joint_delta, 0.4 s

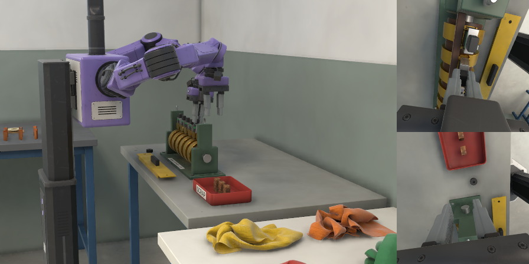R joints 153 75 40 126 -35 -112 -4, 388 -303 1081, 0 0 -100, -100 7 0, 34. L joints 113 4 71 87 -31 -92 9, 419 -73 1019, -12 1 -99, -99 7 12, 12. Torso joints 779. Base. Camera -384 -2103 1356, 36 92 -17, 93 -37 0

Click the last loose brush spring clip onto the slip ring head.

R498498500498499502498501 L519511499560420549537488 B500500500
